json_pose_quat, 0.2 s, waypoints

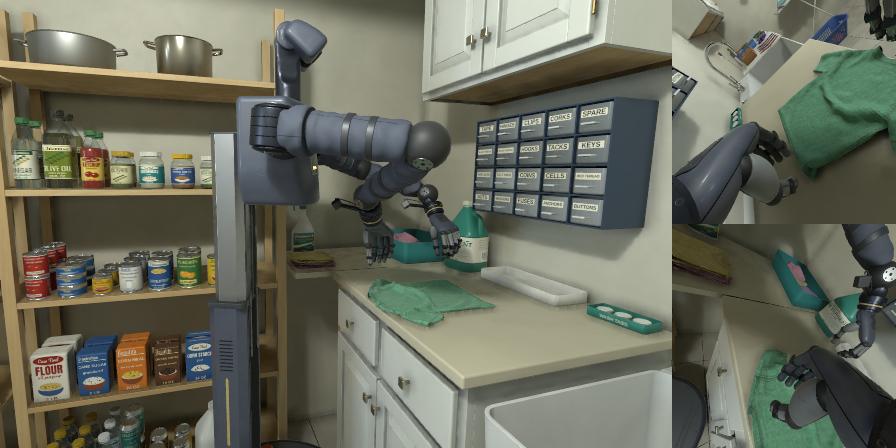R 295 73 1023, -1 -1 -100, 38 93 -2, 28, tips 15 25 124, 21 68 125, 4 68 125, -13 69 121, -28 71 109. L 527 236 1014, 6 3 -100, -40 92 0, 29, tips 15 -25 124, 21 -69 125, 4 -69 125, -12 -69 122, -28 -72 109. Base. Camera 288 -1078 1286, -9 99 -13, 100 10 1
{"right": {"position": [0.295, 0.073, 1.023], "rotation": [0.005, -0.191, -0.982, 0.007], "gripper": 0.028, "thumb": [0.015, 0.025, 0.124], "index": [0.021, 0.068, 0.125], "middle": [0.004, 0.068, 0.125], "ring": [-0.013, 0.069, 0.121], "little": [-0.028, 0.071, 0.109]}, "left": {"position": [0.527, 0.236, 1.014], "rotation": [0.034, -0.204, 0.978, 0.007], "gripper": 0.029, "thumb": [0.015, -0.025, 0.124], "index": [0.021, -0.069, 0.125], "middle": [0.004, -0.069, 0.125], "ring": [-0.012, -0.069, 0.122], "little": [-0.028, -0.072, 0.109]}, "base": [0.000, 0.000, 0.000]}

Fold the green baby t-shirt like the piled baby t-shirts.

{"right": {"position": [0.299, 0.089, 1.023], "rotation": [0.001, -0.130, -0.991, 0.000], "index": [0.021, 0.069, 0.125], "middle": [0.004, 0.069, 0.126], "ring": [-0.013, 0.070, 0.122]}, "left": {"index": [0.021, -0.070, 0.125]}}
